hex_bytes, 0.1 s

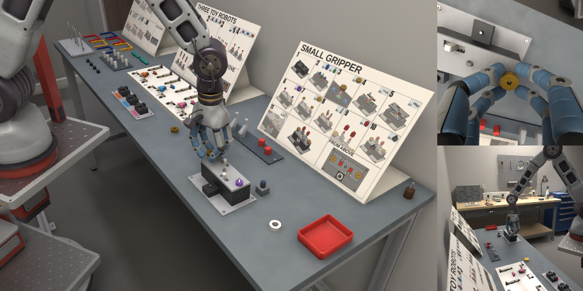R -21 541 762, -1 100 0, -81 -1 58, 12, tips 18 -14 147, 18 14 147, -18 14 146, -18 -14 147. Camera 619, 0 56 83, 100 0 0

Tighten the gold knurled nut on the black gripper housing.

8008008007FC7FD6A3E62800800800800800800800800800800800800
